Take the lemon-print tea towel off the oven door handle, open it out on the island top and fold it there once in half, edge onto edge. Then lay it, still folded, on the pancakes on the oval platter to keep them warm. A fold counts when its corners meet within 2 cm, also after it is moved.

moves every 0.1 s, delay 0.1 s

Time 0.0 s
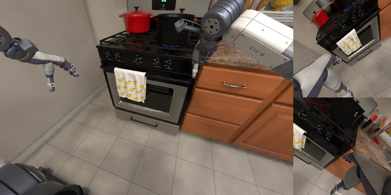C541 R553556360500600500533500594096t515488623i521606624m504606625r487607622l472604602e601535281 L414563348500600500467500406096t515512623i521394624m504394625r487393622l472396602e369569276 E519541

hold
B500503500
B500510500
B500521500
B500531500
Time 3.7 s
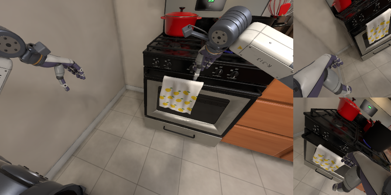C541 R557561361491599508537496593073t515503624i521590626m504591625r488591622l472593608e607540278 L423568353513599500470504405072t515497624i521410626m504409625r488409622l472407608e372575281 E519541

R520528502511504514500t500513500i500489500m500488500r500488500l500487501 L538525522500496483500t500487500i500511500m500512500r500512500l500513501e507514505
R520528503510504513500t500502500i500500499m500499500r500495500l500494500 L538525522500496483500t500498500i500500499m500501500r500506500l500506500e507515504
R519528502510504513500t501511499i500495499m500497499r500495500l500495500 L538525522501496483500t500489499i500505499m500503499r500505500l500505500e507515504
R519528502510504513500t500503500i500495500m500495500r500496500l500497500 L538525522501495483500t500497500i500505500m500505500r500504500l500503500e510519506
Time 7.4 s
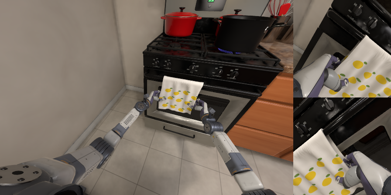C541 R578635387438523575574487566032t515523625i521570625m504570625r488571622l472573609e591619254 L532634403596522519516513402032t515477624i521430625m504429625r488429622l472427609e451624299 E519541

R500544500 L500544499
R500540500 L500540499
R500531500 L500531499
R500518499 L500518500
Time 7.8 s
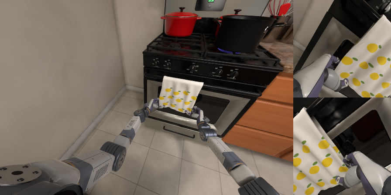C541 R578653387438523575574487566032t515523625i521570625m504570625r488571622l472573609e590615260 L532653403596522519516513402032t515477624i521430625m504429625r488429622l472427609e465623296 E519541

L500508500
R500501500
hold
hold
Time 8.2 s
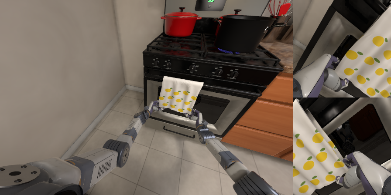C541 R578658387438522575574487566032t515523625i521570625m504570625r488571622l472573609e587614263 L532657403596522519516513402032t515477624i521430625m504429625r488429622l472427609e468621298 E519541

hold
hold
hold
Rt500506500i500496500m500496500r500495500l500496500 Lt500497500i500504500m500504500r500505500l500504500
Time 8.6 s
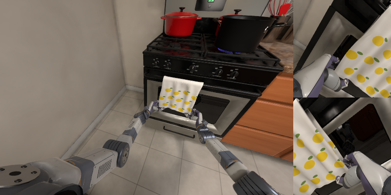C541 R578657387438523575574487566032t515523625i521570625m504570625r488571622l472573609e588614263 L532657403596522519516513402032t515477624i521430625m504429625r488429622l472427609e468622298 E519541

Rl500495500 Ll500505500
Rt500506500i500496500m500495500r500495500l500495500 Lt500497500i500504500m500505500r500505500l500505500
Rt500505500i500496500m500495500r500495500l500495500 Lt500497500i500504500m500504500r500505500l500505500
Rt500504500i500496500m500495500r500495500l500495500 Li500504500m500504500r500505500l500505500
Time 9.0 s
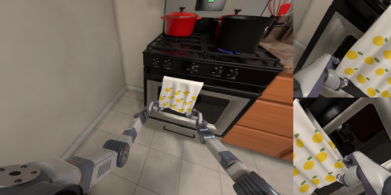C541 R578658387438523575574487566021t515529625i521566625m504565625r488565622l472568609e588614263 L532657403596522519516513402025t515474624i521434625m504434625r488435622l472432609e468622298 E519541

Rt500505500i500495500m500495500r500494500l500494500 Lt500497500i500505500m500505500r500505500l500506500
Rt500505500i500495500m500495500r500494500l500494500 Lt500497500i500505500m500505500r500505500l500506500
Rt500505500i500495500m500495500r500494500l500494500 Lt500497500i500505500m500505500r500505500l500506500
Rt499505500i500495500m500495500r500494500l500494500 Lt500497500i500505500m500505500r500505500l500506500
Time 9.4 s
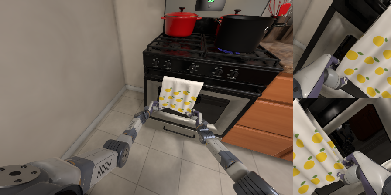C541 R578658387438523575574487566009t516535625i521560625m504559625r488558622l472560609e588614263 L532657403596522519516513402015t515470624i521440625m504440625r488441622l472440609e468622298 E519541

Rt499505500i500495500m500495500r500494500l500494500 Lt500496500i500505500m500505500r500505500l501506500
Rt500505500i500495500m500495500r500494500l500494500 Li500505500m500505500r500505500l501506500
Rt500507500i500494500m500495500r500494500l501494500 Lt499496500i500505500m500505500r500506500l500506500
Rt500508499i500493499m500494499l501495500 Lt499496501i500505500m500505500r500506500l500505500
